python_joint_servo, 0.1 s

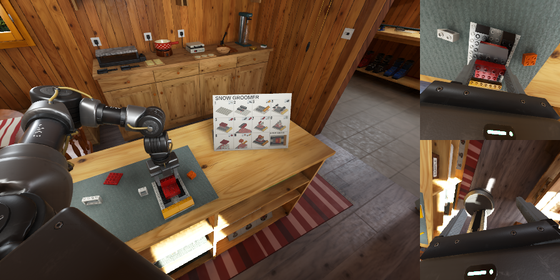R joints 135 41 -119 116 -78 31 159, 459 -306 381, 0 0 -100, 0 -100 0, 110. L joints 86 60 -107 115 -72 -11 22, 417 397 90, 0 0 -100, 84 -54 0, 62. Torso joints 789. Base. Head 28 42. Camera 124 39 692, 66 35 -67, 47 -88 0
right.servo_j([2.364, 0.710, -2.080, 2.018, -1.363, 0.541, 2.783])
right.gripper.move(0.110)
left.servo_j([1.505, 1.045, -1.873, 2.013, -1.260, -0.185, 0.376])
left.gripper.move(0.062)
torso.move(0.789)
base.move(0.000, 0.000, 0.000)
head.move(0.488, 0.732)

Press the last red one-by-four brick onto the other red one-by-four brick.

right.servo_j([2.363, 0.708, -2.080, 2.017, -1.363, 0.541, 2.783])
left.servo_j([1.502, 1.044, -1.873, 2.009, -1.257, -0.187, 0.373])
left.gripper.move(0.072)
head.move(0.486, 0.732)
